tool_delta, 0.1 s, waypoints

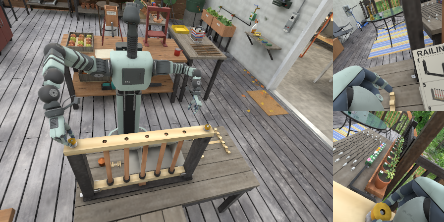R -298 643 447, 33 94 3, 9 0 -100, 13, tips 13 20 105, 12 55 105, 5 37 53, -8 36 47. L 313 856 946, -38 87 -32, -64 0 76, 26, tips 13 -13 105, 13 -66 105, 5 -36 62, -8 -34 55. Base. Camera 1814, 10 68 73, 99 -15 0

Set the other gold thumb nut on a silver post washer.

R497500508500500499487t501514497i502487496r500500500 L501500500500500501501t500500500i500500500m500500500r500500499 B500500500
